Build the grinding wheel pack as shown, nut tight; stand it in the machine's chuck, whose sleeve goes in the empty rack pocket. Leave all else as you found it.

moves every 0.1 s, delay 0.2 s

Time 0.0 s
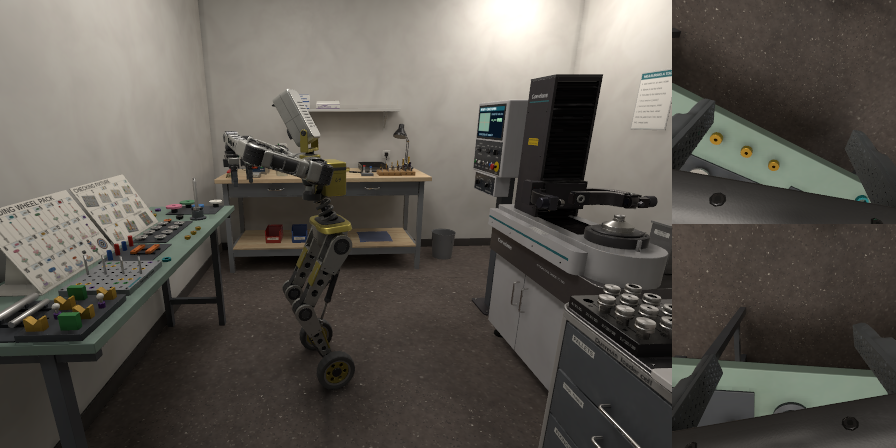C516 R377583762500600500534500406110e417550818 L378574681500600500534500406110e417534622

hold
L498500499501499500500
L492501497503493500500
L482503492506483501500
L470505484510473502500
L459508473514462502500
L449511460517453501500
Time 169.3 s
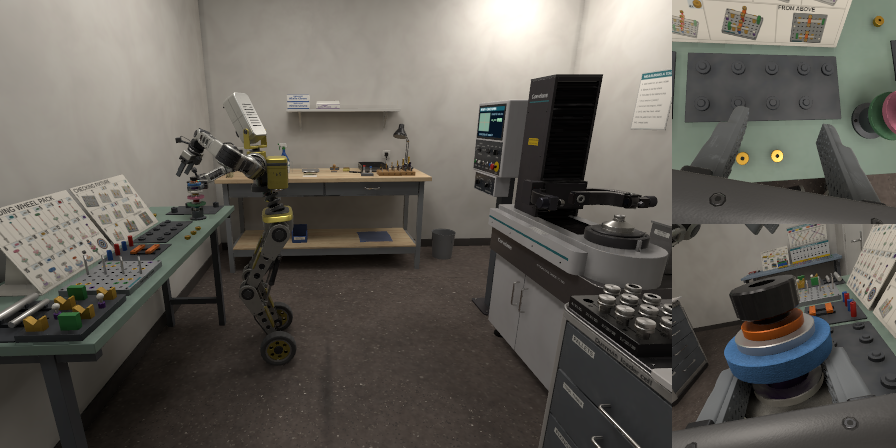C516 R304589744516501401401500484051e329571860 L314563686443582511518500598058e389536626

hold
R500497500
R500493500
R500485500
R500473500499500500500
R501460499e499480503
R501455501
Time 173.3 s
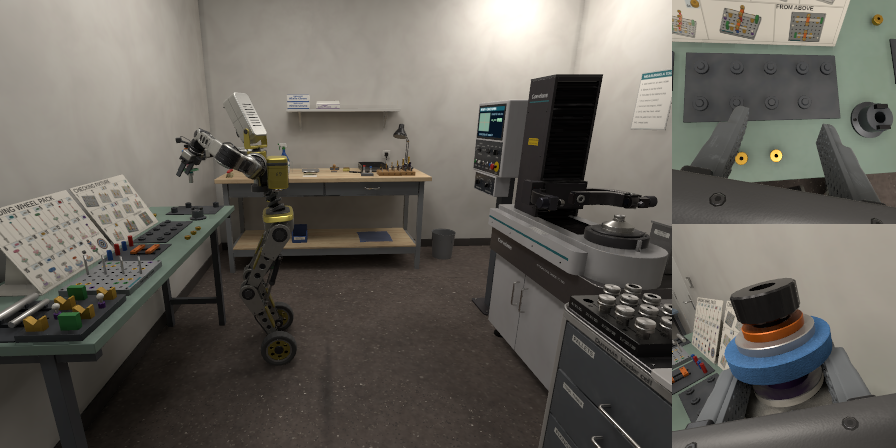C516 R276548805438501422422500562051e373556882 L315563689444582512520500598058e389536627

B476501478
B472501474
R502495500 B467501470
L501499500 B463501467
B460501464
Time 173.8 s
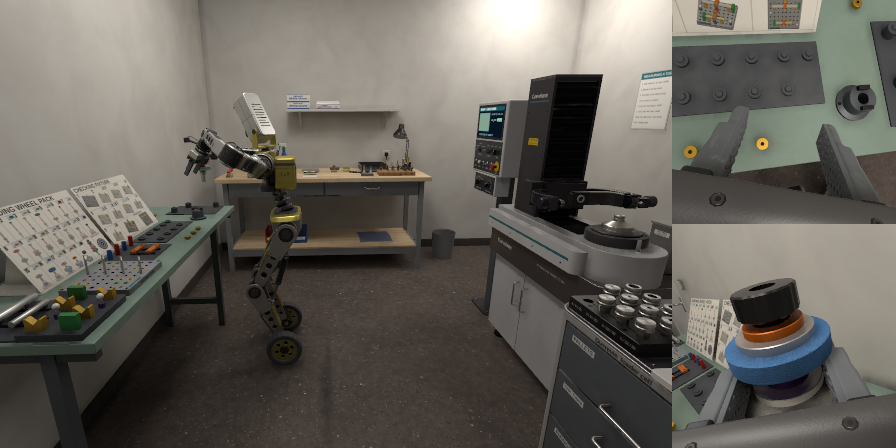C516 R296548819431501428428500569051e398556885 L324563699445582517530500596058e392536630

R502496500 B457501460
B453502457
L502500500 B449503454
B446503451
B443503447
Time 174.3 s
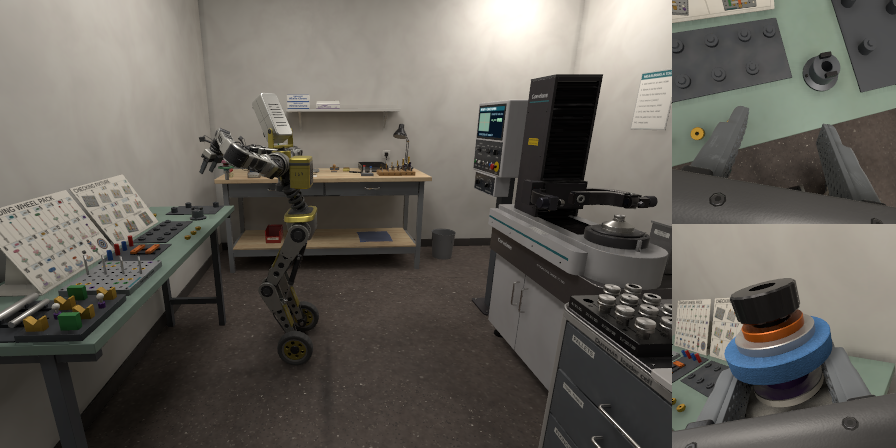C516 R328548835421501438438500579051e442556886 L339563713448582524543500591058e397536635

B441503445
B438503443
B435503441
B432504438
R502495499 B431504436
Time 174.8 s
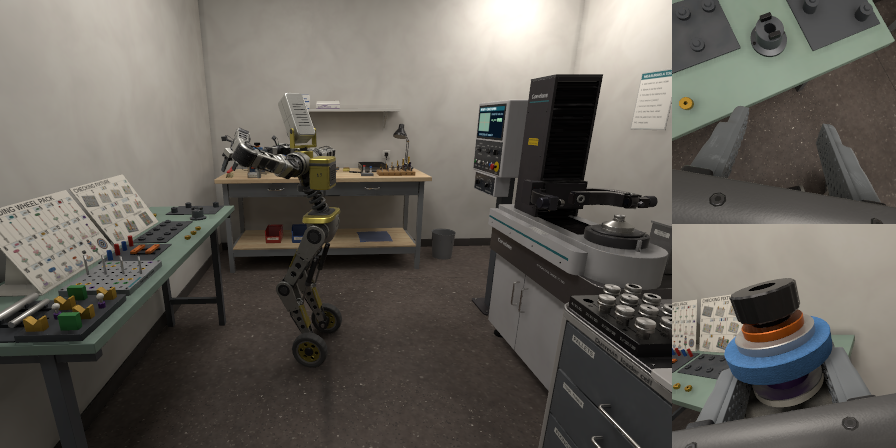C516 R385548851409500458458500591051e500556877 L367563730455582536562500578058e404536641

B429504435
B428504434
L501499499 B426505432
B425505431
B424505431
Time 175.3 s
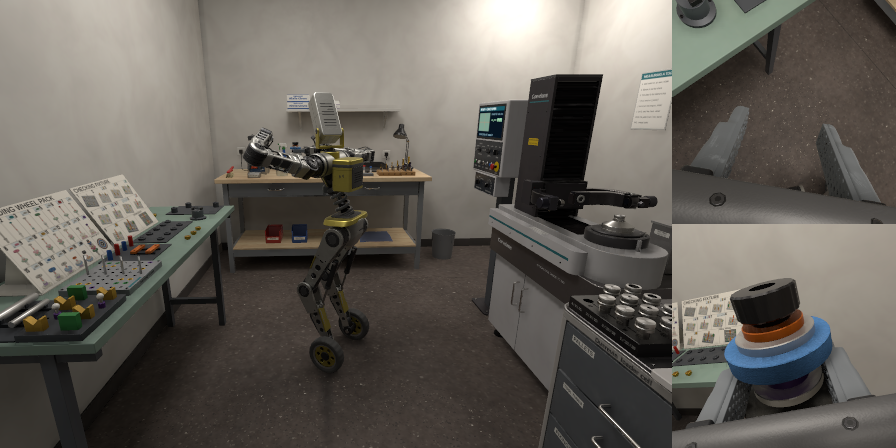C516 R448548854402500482482500598051e566556851 L401563741465582546580500561058e415536645

B424505430
R500496498 B424505429
B423505429
B423505430
B424505431
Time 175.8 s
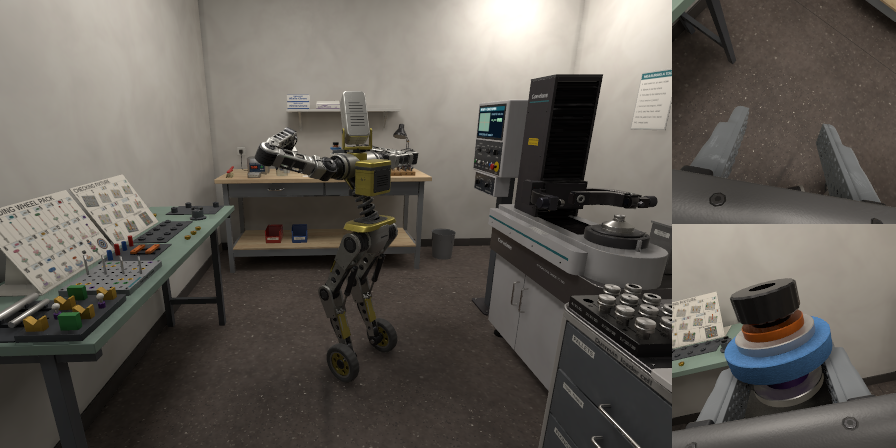C516 R507548842400501505505500600051e626556806 L435563743477582552592500540058e427535646

B425504431
B426504432
R500496499500501501500 B427505433
B428505434
B430504435
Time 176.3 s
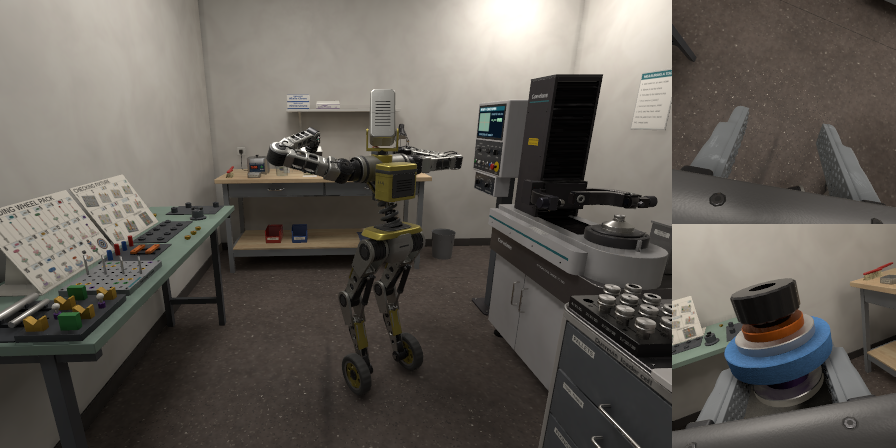C516 R566548814405500531531500595051e672556749 L471563736491582557599500516058e439535645

B432504437
B434503439
B436503442
B439503444
R498495499 L499500499 B441503446
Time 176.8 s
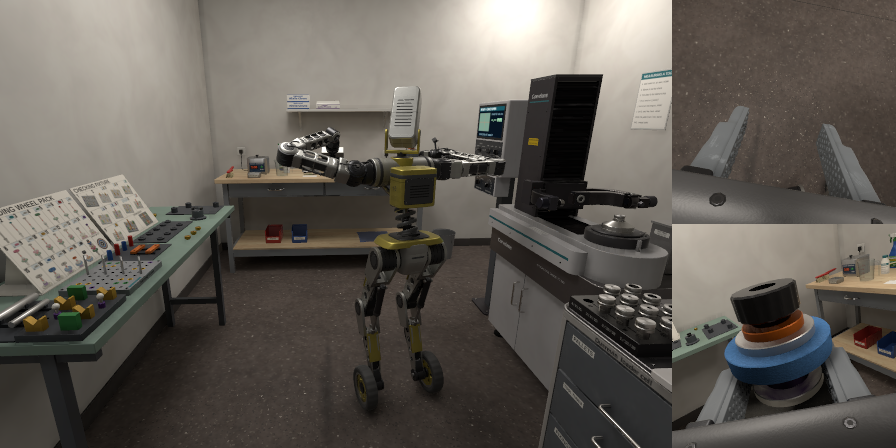C516 R616548772416500554554500584051e700556688 L504563720505582557600500491058e449535641

B444503449
B448502452
B451502455
B455502458
B458501462
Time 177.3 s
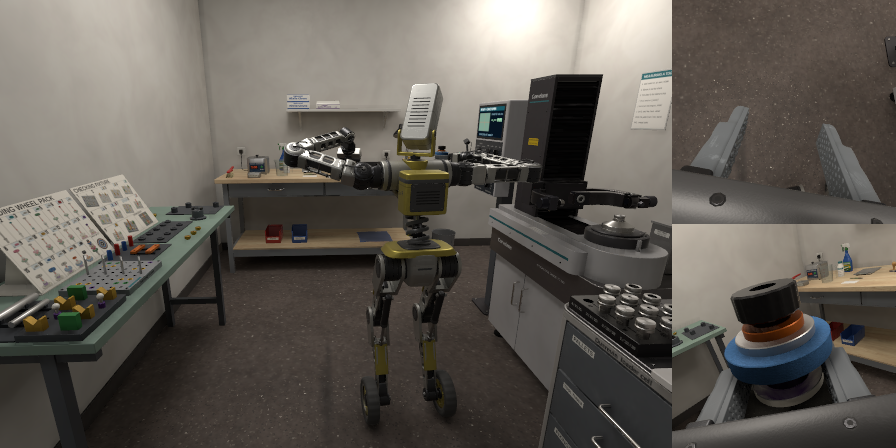C516 R643548735427500568568500573051e711556636 L524563705516582555596500473058e456536636

L498500499 B462501465
B465501469
B470501472
R498496500 B474500476
B478500480
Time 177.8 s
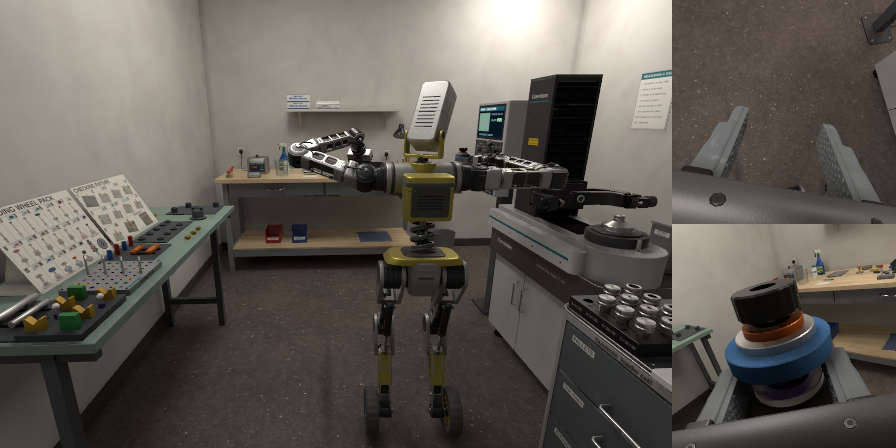C516 R657548710435500576576500565051e713556599 L535563693522582553593500462058e460536632

B482500484
R498496500501499500500 L498500499 B487500488
B491500492
B496500496
B499500495
